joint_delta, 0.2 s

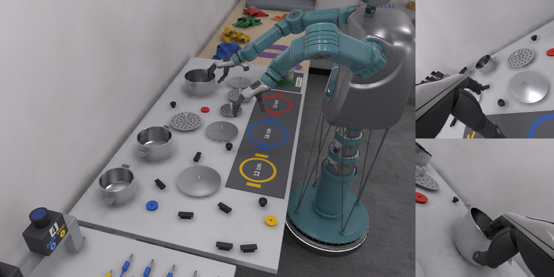R joints 81 24 -109 63 14 -23 89, 693 -141 912, 36 10 -93, 90 24 38, 29, tips 15 25 124, 21 69 125, 4 69 125. L joints -42 134 28 130 54 -63 120, 443 297 1025, 1 0 -100, -87 -50 0, 96, tips 15 12 123, 21 -106 124, 4 -106 125. Torso joints 361. Base. Camera 281 1508 1796, 21 -77 -60, -96 -26 0

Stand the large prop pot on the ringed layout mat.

R500501500500500500500494t500504500i500496500m500497500
